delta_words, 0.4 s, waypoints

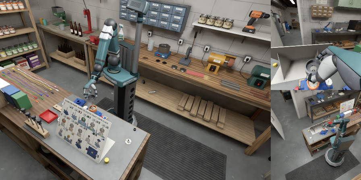R -267 747 835, 32 78 -54, -86 0 -51, 34, tips 15 13 124, 15 81 125, 7 44 63. Base. Camera 1008, 6 61 79, 100 -9 0

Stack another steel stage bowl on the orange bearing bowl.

R left 1 down 33 near 1 close 15t500510499i501489499m500500500
